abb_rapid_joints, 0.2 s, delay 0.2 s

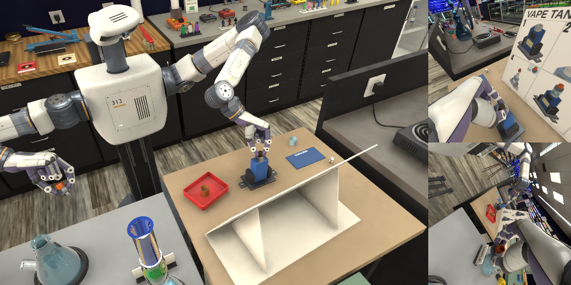R joints 83 89 -58 119 134 -65 -70, 421 -280 174, 45 22 -87, -6 98 21, 23, tips 16 28 125, 23 66 125, 6 66 125, -10 43 56, -22 42 51. L joints -37 134 44 123 74 -82 149, 539 283 125, 43 -14 -89, -31 -95 -1, 1, tips 15 -35 124, 16 -59 125, 7 -44 66, -9 -40 59, -21 -40 53. Torso joints 559. Base. Camera 1081 -159 743, -68 35 -64, 49 87 -4
T_ROB_R: MoveAbsJ [82.6,89.4,-58.0,119.0,134.1,-65.1,-69.6], vmax, fine, tool0;
T_ROB_R: g_MoveTo 23.3;
T_ROB_R: Set_thumb [15.7,27.8,124.7];
T_ROB_R: Set_index [23.2,66.0,125.1];
T_ROB_R: Set_middle [6.1,66.1,125.2];
T_ROB_R: Set_ring [-10.4,42.6,55.7];
T_ROB_R: Set_little [-21.9,41.9,50.8];
T_ROB_L: MoveAbsJ [-36.6,133.9,43.6,122.7,73.6,-82.0,149.2], vmax, fine, tool0;
T_ROB_L: g_MoveTo 1.4;
T_ROB_L: Set_thumb [14.7,-35.2,124.0];
T_ROB_L: Set_index [16.4,-59.1,125.2];
T_ROB_L: Set_middle [6.6,-44.2,66.4];
T_ROB_L: Set_ring [-9.5,-40.4,58.7];
T_ROB_L: Set_little [-21.0,-39.7,53.4];
Set_torso [558.6];
Set_base [0.0,0.0,0.0];

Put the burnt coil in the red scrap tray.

T_ROB_R: g_MoveTo 8.3;
T_ROB_R: Set_thumb [16.1,38.2,122.4];
T_ROB_R: Set_index [22.4,61.9,123.8];
T_ROB_R: Set_middle [6.0,60.2,123.1];
T_ROB_R: Set_ring [-10.1,42.5,55.7];
T_ROB_R: Set_little [-21.5,41.9,50.7];
T_ROB_L: MoveAbsJ [-34.3,133.6,44.8,121.8,76.4,-82.3,145.4], vmax, fine, tool0;
T_ROB_L: g_MoveTo 0.0;
T_ROB_L: Set_thumb [16.6,-45.2,121.0];
T_ROB_L: Set_index [17.1,-49.2,121.6];
T_ROB_L: Set_middle [6.6,-44.2,63.4];
T_ROB_L: Set_ring [-10.5,-42.0,55.8];
T_ROB_L: Set_little [-21.1,-40.7,51.4];
